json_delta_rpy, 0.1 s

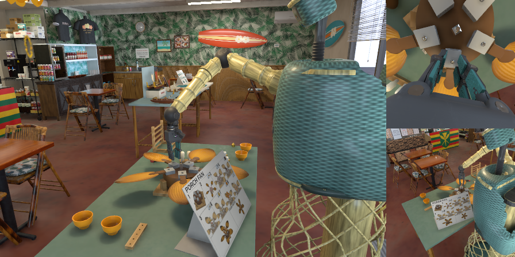R 707 -190 923, -4 4 -100, 73 68 0, 26. Base. Camera 266 1191 1491, 22 -94 -27, -97 -23 -2

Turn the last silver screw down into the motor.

{"arm": {"position": {"x": 0.1, "y": -1.5, "z": 0.3}, "rotation": {"roll": -0.5, "pitch": -0.4, "yaw": 10.4}}}
